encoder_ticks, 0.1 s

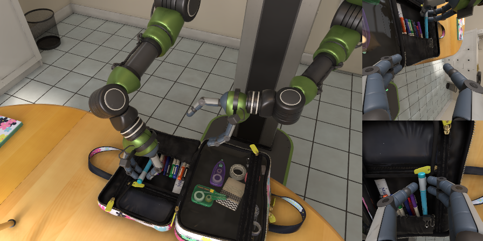R joints 6 27 51 41 -83 69, 627 -198 46, 11 2 -99, 10 -99 -1, 18, tips 0 -18 145, 12 18 147, -12 17 147. L joints -19 -5 83 91 -62 58, 460 -92 111, 34 -67 -66, -17 -73 66, 85, tips 0 52 146, 12 -50 147, -12 -50 147. Torso joints 705. Camera 991 77 715, -63 -28 -72, -40 92 0
2111,2354,2623,2517,1105,2829,18,0,-18,145,12,18,147,-12,17,147,1827,1993,2990,3086,1348,2703,85,0,52,146,12,-50,147,-12,-50,147,705

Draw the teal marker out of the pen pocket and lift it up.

2111,2355,2625,2517,1105,2831,16,0,-16,144,12,16,146,-12,15,146,1827,1993,2990,3086,1348,2703,85,0,52,146,12,-50,147,-12,-51,147,705
